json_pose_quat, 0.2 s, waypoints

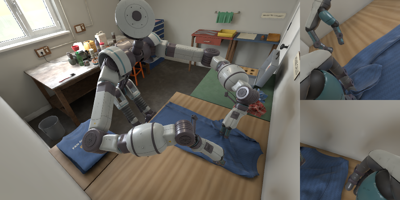R 805 -258 105, 0 34 -94, 100 2 0, 30, tips 21 33 153, 30 83 155, 5 84 155. L 820 -59 81, -1 -1 -100, 4 100 -1, 0, tips 22 -52 151, 30 -71 154, 6 -66 153. Base. Camera 836 -713 797, -52 58 -63, 79 61 -8
{"right": {"position": [0.805, -0.258, 0.105], "rotation": [0.122, -0.690, -0.703, -0.122], "gripper": 0.030, "thumb": [0.021, 0.033, 0.153], "index": [0.030, 0.083, 0.155], "middle": [0.005, 0.084, 0.155]}, "left": {"position": [0.820, -0.059, 0.081], "rotation": [0.003, -0.022, -1.000, 0.006], "gripper": 0.000, "thumb": [0.022, -0.052, 0.151], "index": [0.030, -0.071, 0.154], "middle": [0.006, -0.066, 0.153]}, "base": [0.000, 0.000, 0.000]}

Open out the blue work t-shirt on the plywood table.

{"right": {"rotation": [0.123, -0.689, -0.703, -0.124]}, "left": {"position": [0.836, -0.045, 0.070], "rotation": [0.001, -0.078, -0.997, 0.002], "gripper": 0.001, "thumb": [0.023, -0.059, 0.149], "index": [0.029, -0.063, 0.152], "middle": [0.006, -0.067, 0.153]}}
